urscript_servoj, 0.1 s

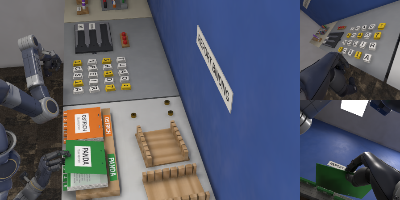R joints -19 -18 -37 78 25 87 -48, 316 14 971, 99 8 12, -12 -1 99, 0, tips 14 40 124, 24 52 125, 7 54 125, -10 43 56, -22 42 51. L joints 17 49 50 98 -19 -96 -35, 400 559 997, 0 -1 -100, -76 -65 0, 17, tips 17 -24 106, 17 -70 107, 6 -44 74, -10 -40 66, -22 -40 59. Torso joints 610. Base. Camera 104 -1282 2135, 32 75 -58, 92 -39 0
servoj([-0.3351, -0.3065, -0.6492, 1.3548, 0.4353, 1.5125, -0.8324]) # right
rq_move(255) # right
set_thumb([0.014, 0.040, 0.124]) # right
set_index([0.024, 0.052, 0.125]) # right
set_middle([0.007, 0.054, 0.125]) # right
set_ring([-0.010, 0.043, 0.056]) # right
set_little([-0.022, 0.042, 0.051]) # right
servoj([0.2972, 0.8479, 0.8671, 1.7101, -0.3378, -1.6755, -0.6052]) # left
rq_move(209) # left
set_thumb([0.017, -0.024, 0.106]) # left
set_index([0.017, -0.070, 0.107]) # left
set_middle([0.006, -0.044, 0.074]) # left
set_ring([-0.010, -0.040, 0.066]) # left
set_little([-0.022, -0.040, 0.059]) # left
set_torso([0.610])
set_base([0.000, 0.000, 0.0000])

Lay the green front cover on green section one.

servoj([-0.3171, -0.2602, -0.7154, 1.3023, 0.4982, 1.5824, -0.8201]) # right
set_thumb([0.016, 0.052, 0.120]) # right
set_index([0.022, 0.046, 0.123]) # right
set_middle([0.006, 0.048, 0.122]) # right
set_ring([-0.011, 0.043, 0.056]) # right
set_thumb([0.017, -0.025, 0.106]) # left
set_index([0.017, -0.069, 0.107]) # left
set_middle([0.006, -0.044, 0.073]) # left
set_ring([-0.010, -0.040, 0.065]) # left
set_base([0.000, 0.000, 0.0001])
